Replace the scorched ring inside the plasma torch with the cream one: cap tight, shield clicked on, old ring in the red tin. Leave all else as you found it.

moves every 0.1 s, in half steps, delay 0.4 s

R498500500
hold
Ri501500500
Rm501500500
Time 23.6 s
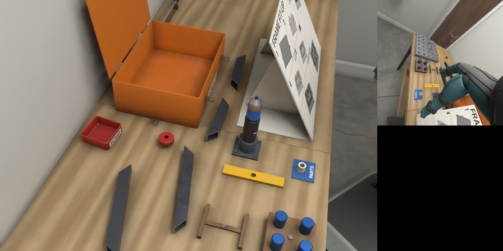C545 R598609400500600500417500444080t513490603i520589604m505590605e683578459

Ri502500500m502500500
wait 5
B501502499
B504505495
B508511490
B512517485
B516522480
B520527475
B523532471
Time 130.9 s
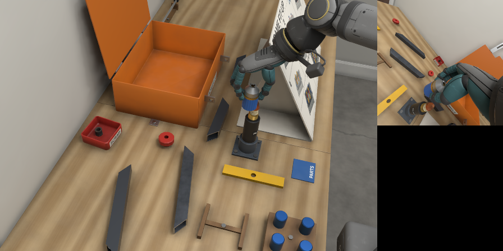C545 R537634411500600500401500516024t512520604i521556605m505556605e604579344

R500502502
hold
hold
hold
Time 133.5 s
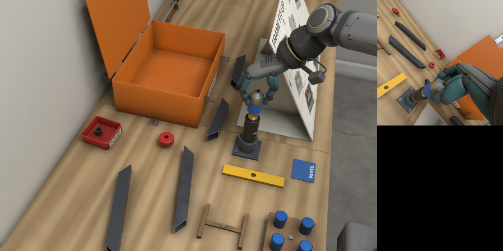C545 R540645416500600500401500516024t513520604i521556605m505556605e602580348

R500512500
R500508500
hold
R498502498
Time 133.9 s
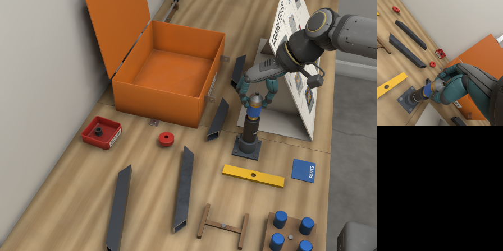C545 R539648416500600500401500516024t513520604i521556605m505556605e602580349

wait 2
R500500500498506500500
R500500500498514500500
R500500500500526500500
R500500500500538498500
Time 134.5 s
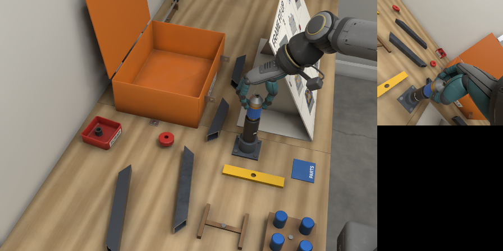C545 R540649416500600500401500516024t513520604i521556605m505556605e602580349

R500500500500562498500
R502502498500582498500
R502502498500594500500
R500502498500592500500t504517495i498490497m500492497
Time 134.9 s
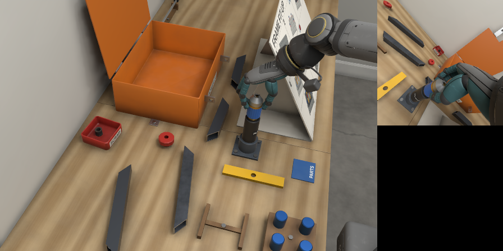C545 R540649416500600499405500530024t512520604i521556605m505556605e603579346

R500502498500588500500
R498502496502590500500
R498500498502596500500
R498500498502604500500
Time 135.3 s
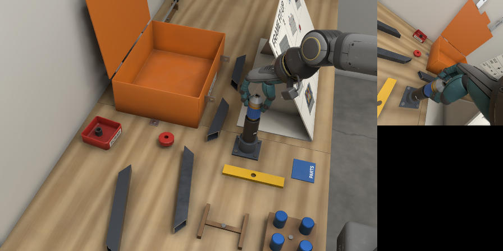C545 R540649416500600499434501575024t512520604i521557605m505556605e605578340

R498500498502612500500
R498500500502618498500e446518564
R496500500502622498500
R498500500500624500500
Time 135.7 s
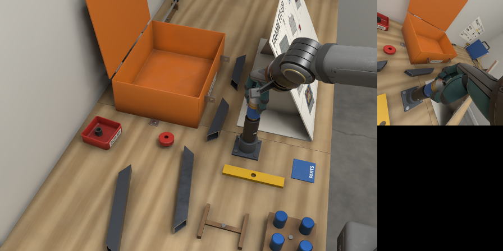C545 R540649416499600499487501599024t513521604i521557605m506557605e603579341

R496500500500622500500
R496500500500622500500
R496500500500622498500
R496500500500614498500
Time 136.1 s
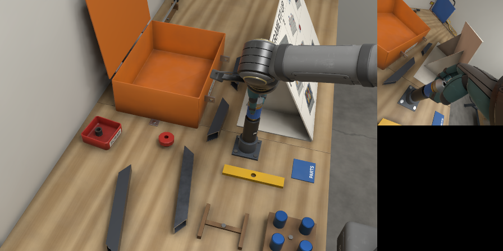C545 R540649416499600500559501581024t513520604i521557605m506556605e592583353

R496500500500596498500
R498500500498566500500t502509498i499494499m500495499
Rt500501500i500499500m500499500
R498500500498500500500t500499500i500501500m500501500
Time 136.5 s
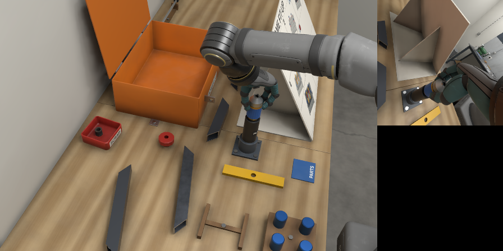C545 R540649416500600501598500518024t513520604i521557605m506557605e579593364

R498500500500470500500t500498500i500501500m500501500
R498500500500440500500t500498500i500502500m500502500e527466477
R500500502500410500500t500497500i500502500m500502500
R500500502500390500500t500496500i499505500m500506500
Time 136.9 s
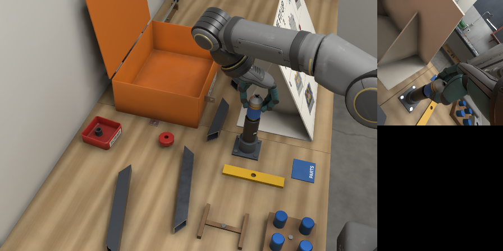C545 R540649416500600500600500491026t512519604i521558605m506558605e576598368

R502498500500380500500m500506499
R502498500500380500500i499503500
R502498500500380500500m500501500
R500500500500378500500
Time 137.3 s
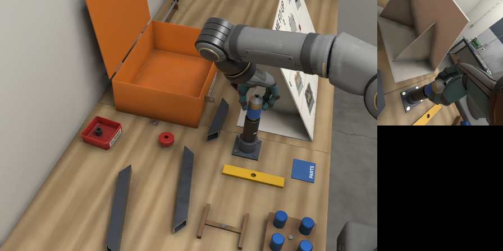C545 R540649416500600500592500540032t512516604i521561606m506561605e582590362

R500500500500378500500
R500500502500382502500
R498498502500390502500
R498498502500398502500
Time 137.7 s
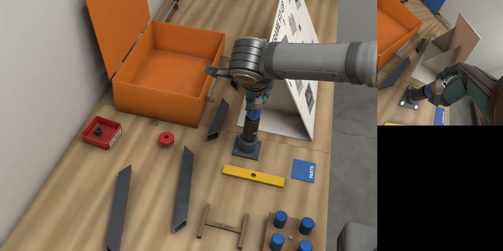C545 R540649416500600500538500593037t512515604i520564606m506565605e596581349

R498498502500406500500
R498498504500410500500
R498498506500410500500
R498500504500406502500
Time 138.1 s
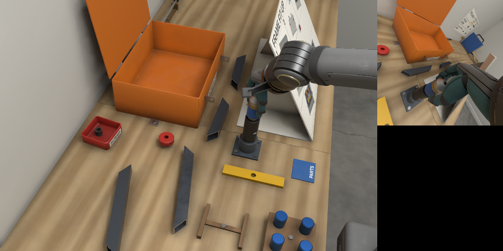C545 R540649415500600499468501595037t512514604i520564606m506564605e604578339

R498500502502402502500t500501500i500498500m500499500
R496498502502406502500t500505500i500494500m500495500
R494498502500418502500
R496498502500446502500i500494500m500495500
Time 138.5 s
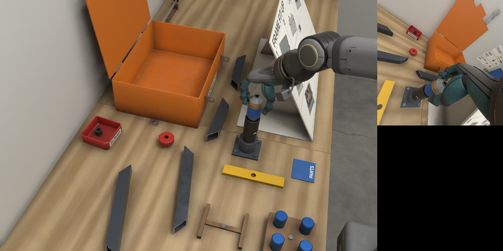C545 R540649416501600499422502562037t512514604i520564606m506564605e605578341

R498500500500476502500t500504500i500494500m500495500
R500500498500498500500t500499500i500498500m500495500
R500500500500506500500m500495500
R500500500500522500500t500504499i500495499m500498499
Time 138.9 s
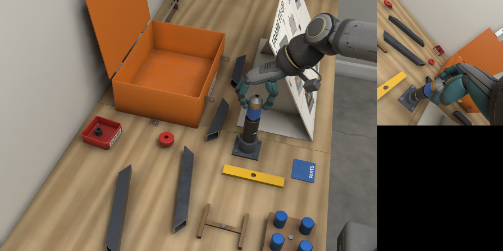C545 R540649416500600499401500515029t513518604i520559606m506560605e602580349

R500500500500540500500t501512498i499492498m500496498
R502502500500564498500t502518496i499489497m499493497
R502502500500584498500t502518496m499491497
R502500498500594498500t503517496i498489497
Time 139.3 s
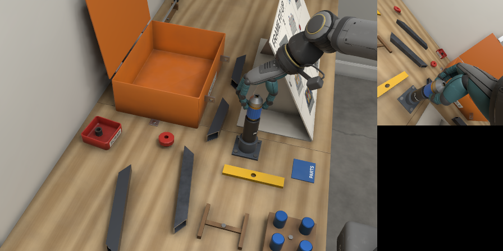C545 R540649416500600500402500518027t512517604i520558606m506557606e602580349

R500500498500594500500i498488497m500491497
R500500498500590500500
R500502498500590500500
R500502498502594500500
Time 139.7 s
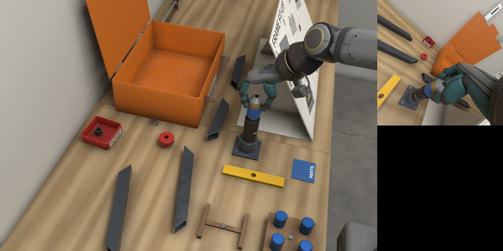C545 R540649416501600499421501561024t511520604i521557606m505557605e605578341

R500500498502600500500
R500500498502608500500
R498500498502616498500
R498500498502622498500e438526572
